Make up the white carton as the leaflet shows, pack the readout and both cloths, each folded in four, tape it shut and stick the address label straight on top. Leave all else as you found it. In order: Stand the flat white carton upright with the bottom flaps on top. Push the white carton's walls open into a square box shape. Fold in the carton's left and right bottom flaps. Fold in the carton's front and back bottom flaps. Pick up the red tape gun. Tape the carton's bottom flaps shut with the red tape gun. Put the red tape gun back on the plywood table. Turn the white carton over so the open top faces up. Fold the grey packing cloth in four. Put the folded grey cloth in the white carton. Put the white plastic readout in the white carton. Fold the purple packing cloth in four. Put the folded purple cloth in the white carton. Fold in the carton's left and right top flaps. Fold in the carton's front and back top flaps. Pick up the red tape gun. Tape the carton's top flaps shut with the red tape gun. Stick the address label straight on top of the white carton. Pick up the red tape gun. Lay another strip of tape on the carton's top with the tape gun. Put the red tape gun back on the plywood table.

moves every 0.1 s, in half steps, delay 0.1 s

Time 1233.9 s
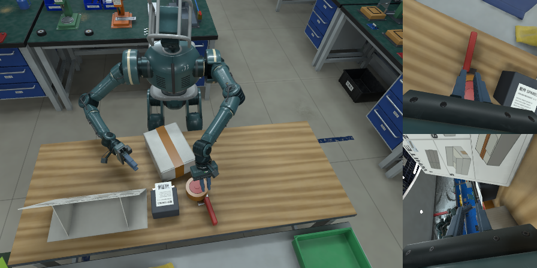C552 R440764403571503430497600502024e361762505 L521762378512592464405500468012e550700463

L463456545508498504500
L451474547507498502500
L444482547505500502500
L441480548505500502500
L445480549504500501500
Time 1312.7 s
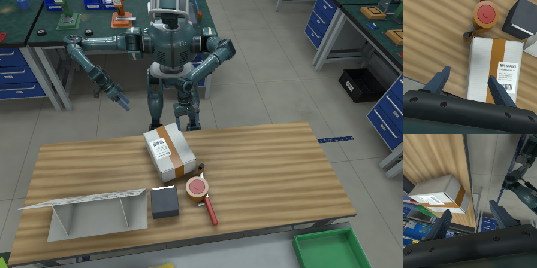C552 R421748488560579483478536591080e343707557 L501742448511594467406500467080e543683523

hold
hold
hold
hold
hold
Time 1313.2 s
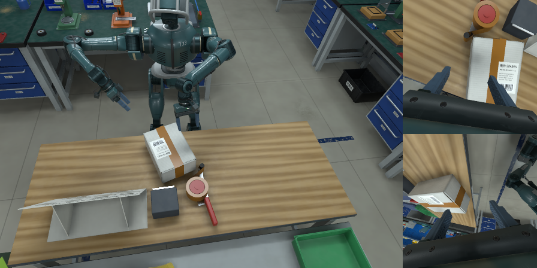C552 R421749487560579483478536591080e343707556 L501742448511594468406500467080e543683522

hold
hold
hold
hold
hold
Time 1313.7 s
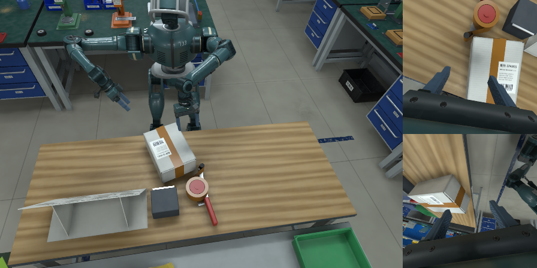C552 R421749487560579483478536591080e343707556 L501742448511594468406500467080e543683522

hold
hold
hold
hold
hold
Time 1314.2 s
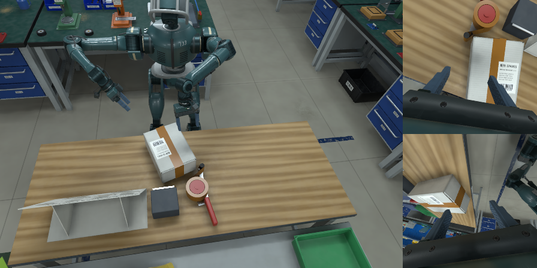C552 R421749487560579483478536591080e343707556 L501742448511594468406500467080e543683522

done
